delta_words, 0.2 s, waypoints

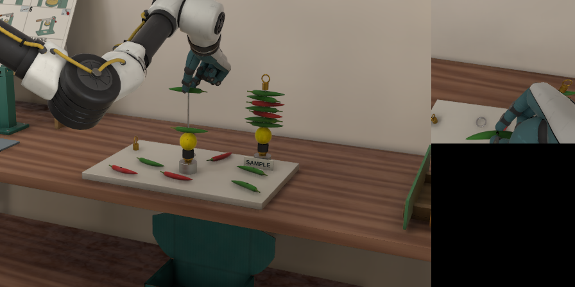R -45 348 1508, -39 88 27, 58 0 81, 1, tips 16 33 125, 16 55 126, 7 44 66, -10 42 58, -21 41 53. Base. Camera 1380, 1 30 95, 100 -2 0

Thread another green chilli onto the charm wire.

R down 19 close 1t500507498i501495498m500500501r500500501l500500500 B500500500
